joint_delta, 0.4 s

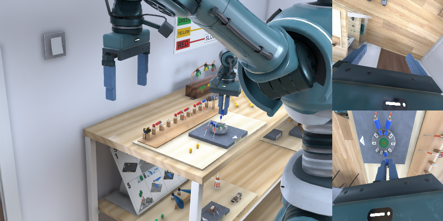R joints 31 73 -50 107 -109 78 -67, 377 -390 94, 0 1 -100, 99 12 0, 9. L joints -29 126 41 119 121 -81 47, 370 265 372, 0 0 -100, 0 100 0, 110. Torso joints 481. Base. Camera -93 944 647, 44 -82 -37, -87 -49 3

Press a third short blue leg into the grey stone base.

R497496495499483498506491 B500500500
